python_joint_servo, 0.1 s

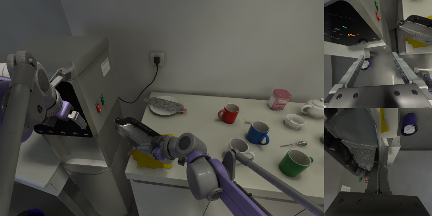R joints -20 -4 113 47 51 -70, 422 126 331, 36 74 -57, -92 39 -7, 2. L joints 22 -20 65 -1 55 155, 370 328 505, 45 22 -86, -1 -97 -25, 80. Torso joints 321. Camera 42 8 854, 77 7 -64, 9 -100 0
right.servo_j([-0.346, -0.065, 1.969, 0.812, 0.885, -1.214])
right.gripper.move(0.002)
left.servo_j([0.378, -0.350, 1.133, -0.011, 0.959, 2.708])
left.gripper.move(0.080)
torso.move(0.321)

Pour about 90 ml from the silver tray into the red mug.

right.servo_j([-0.268, -0.038, 1.945, 0.836, 0.910, -1.245])
right.gripper.move(0.000)
left.servo_j([0.377, -0.350, 1.134, -0.013, 0.959, 2.709])
